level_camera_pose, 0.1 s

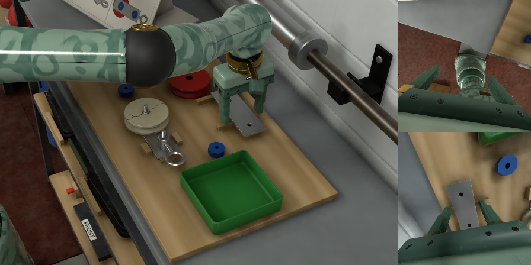R 100 868 1026, 2 100 2, -90 3 -44, 67. L -378 708 1253, 0 100 0, 50 0 -86, 110. Camera 909, 1 67 74, 100 -2 0
R525717507502600502410503456067 L405677563500600500550500414110

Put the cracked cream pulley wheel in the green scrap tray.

R524710507503600502410504456104
